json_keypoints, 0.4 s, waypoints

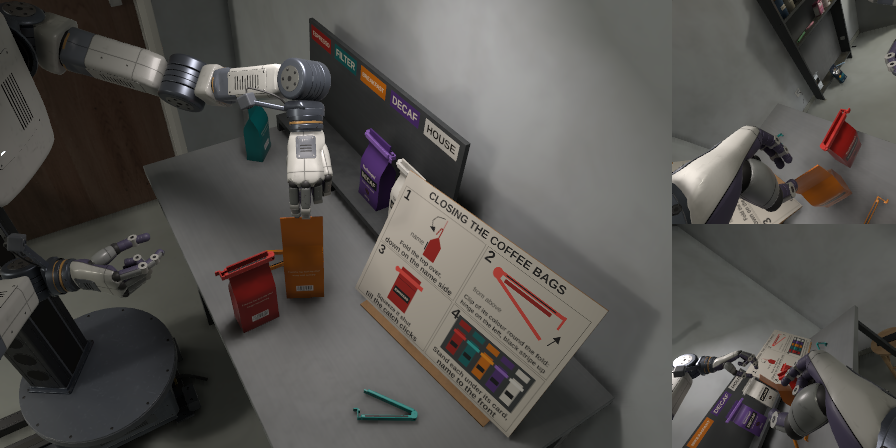R 387 -142 210, 71 70 9, 71 -71 0, 22, tips 15 21 124, 15 73 125, 7 44 74, -10 40 66, -21 39 59. L 659 -66 259, 0 0 -100, -11 99 0, 22, tips 15 -29 124, 23 -66 125, 6 -66 125, -10 -40 65, -21 -39 59. Base. Camera 745 -743 891, -2 71 -71, 100 4 1
{"right": {"points": [302.6, -226.5, 199.8, 372.4, -127.3, 210.5, 402.0, -157.0, 210.5], "thumb": [15.1, 21.3, 124.1], "index": [14.7, 72.8, 125.0], "middle": [6.7, 43.5, 73.6], "ring": [-9.6, 40.3, 66.0], "little": [-21.0, 39.0, 59.2]}, "left": {"points": [658.8, -66.4, 379.3, 656.6, -44.9, 259.4, 661.3, -86.8, 259.2], "thumb": [15.3, -28.6, 123.8], "index": [23.3, -65.8, 125.3], "middle": [6.3, -65.6, 124.7], "ring": [-9.7, -40.3, 65.2], "little": [-21.4, -38.9, 59.1]}, "base": [0.0, 0.0, 0.000]}

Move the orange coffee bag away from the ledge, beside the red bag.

{"right": {"points": [302.9, -226.7, 199.9, 372.7, -127.5, 210.6, 402.3, -157.0, 210.6], "thumb": [14.8, 20.6, 124.2], "index": [14.6, 72.6, 124.9], "middle": [6.6, 43.6, 73.8], "ring": [-9.6, 40.3, 65.9], "little": [-20.8, 38.9, 59.2]}, "left": {"points": [658.9, -64.2, 367.3, 657.0, -46.9, 247.3, 660.8, -81.4, 247.3], "thumb": [15.3, -31.4, 124.2], "index": [23.3, -60.7, 125.6], "middle": [6.3, -62.5, 124.9], "ring": [-9.7, -40.8, 64.8], "little": [-20.9, -38.9, 58.7]}, "base": [-0.1, -0.2, 0.000]}
